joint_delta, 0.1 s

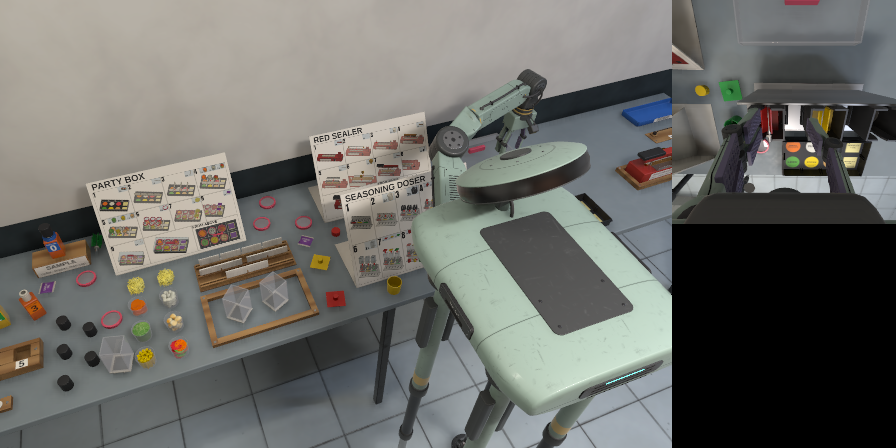R joints 13 114 93 62 -111 -98 -76, 669 -440 993, 3 1 -100, 2 -100 -1, 58. Torso joints 611. Base. Camera -473 600 2107, 65 -24 -72, -34 -94 0

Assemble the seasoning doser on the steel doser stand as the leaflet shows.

R395505460604491509498500 B500500500
